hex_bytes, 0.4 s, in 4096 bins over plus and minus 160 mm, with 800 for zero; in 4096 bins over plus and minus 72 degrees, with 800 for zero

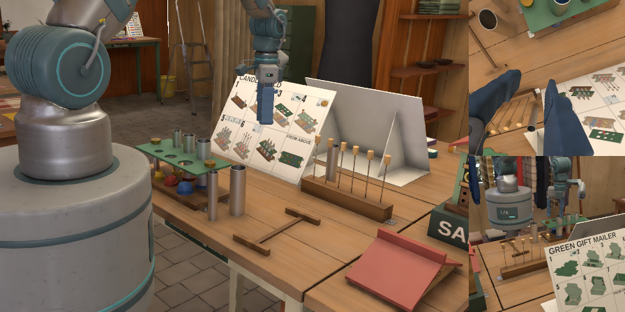R 87 310 1215, -1 100 0, -10 0 99, 46. Base. Camera 522, 1 33 94, 100 -3 0

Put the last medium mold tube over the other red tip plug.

4EE81183F80380951B7CF800800800
